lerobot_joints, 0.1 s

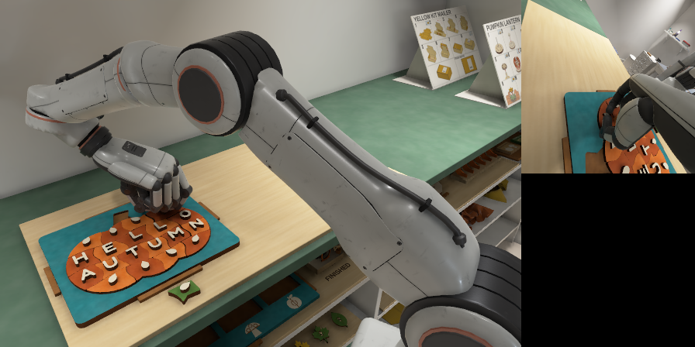R joints 4 50 60 -70 132 101, 632 -146 829, -5 -5 -100, -88 -46 7, 0, tips 25 52 154, 26 79 157, 9 64 89, -15 61 80, -31 59 72. Torso joints 397. Base. Camera 110 336 1313, 43 -75 -50, -87 -49 -3
{"j1.pos": 4.3, "j2.pos": 49.8, "j3.pos": 60.5, "j4.pos": -70.4, "j5.pos": 132.2, "j6.pos": 101.2, "grip.pos": 0, "thumb_x.pos": 24.7, "thumb_y.pos": 51.8, "thumb_z.pos": 154.3, "index_x.pos": 26.0, "index_y.pos": 79.4, "index_z.pos": 156.8, "middle_x.pos": 8.9, "middle_y.pos": 64.1, "middle_z.pos": 88.9, "ring_x.pos": -14.6, "ring_y.pos": 61.0, "ring_z.pos": 79.5, "little_x.pos": -31.0, "little_y.pos": 59.2, "little_z.pos": 72.4, "t1.pos": 396.9, "forward.pos": 0.0, "left.pos": 0.0, "turn_left.pos": 0.0}

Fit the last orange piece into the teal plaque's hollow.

{"j1.pos": 4.3, "j2.pos": 49.7, "j3.pos": 60.7, "j4.pos": -70.3, "j5.pos": 132.1, "j6.pos": 101.3, "grip.pos": 1, "thumb_x.pos": 24.5, "thumb_y.pos": 49.6, "thumb_z.pos": 154.4, "index_x.pos": 25.8, "index_y.pos": 81.4, "index_z.pos": 156.9, "middle_x.pos": 8.9, "middle_y.pos": 63.5, "middle_z.pos": 89.2, "ring_x.pos": -14.6, "ring_y.pos": 60.8, "ring_z.pos": 79.5, "little_x.pos": -30.3, "little_y.pos": 58.9, "little_z.pos": 72.9, "t1.pos": 396.8, "forward.pos": -0.1, "left.pos": -0.1, "turn_left.pos": 0.0}
